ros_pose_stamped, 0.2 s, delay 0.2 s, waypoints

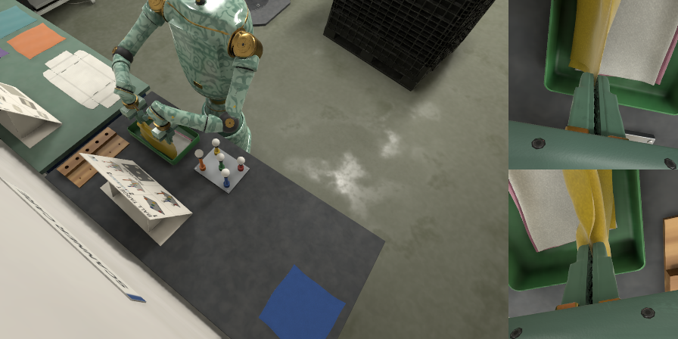R 463 -108 110, -1 0 -100, 100 0 -1, 2. L 466 90 112, 1 0 -100, -100 1 -1, 2. Base. Camera 861 816 1227, -40 -25 -88, -58 81 4
right_pose: {position: {x: 0.4632, y: -0.1080, z: 0.1100}, orientation: {x: -0.707, y: -0.707, z: 0.004, w: 0.000}}
right_gripper: {position: 0.0023}
left_pose: {position: {x: 0.4663, y: 0.0902, z: 0.1119}, orientation: {x: -0.704, y: 0.710, z: -0.005, w: 0.004}}
left_gripper: {position: 0.0023}
base: {forward: 0.0000, left: 0.0000, turn_left: 0.000}

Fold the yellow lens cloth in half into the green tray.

right_pose: {position: {x: 0.4369, y: -0.1076, z: 0.0878}, orientation: {x: -0.707, y: -0.705, z: -0.036, w: -0.037}}
right_gripper: {position: 0.0000}
left_pose: {position: {x: 0.4400, y: 0.0897, z: 0.0890}, orientation: {x: -0.702, y: 0.709, z: -0.044, w: 0.044}}
left_gripper: {position: 0.0000}
base: {forward: 0.0000, left: -0.0003, turn_left: 0.000}
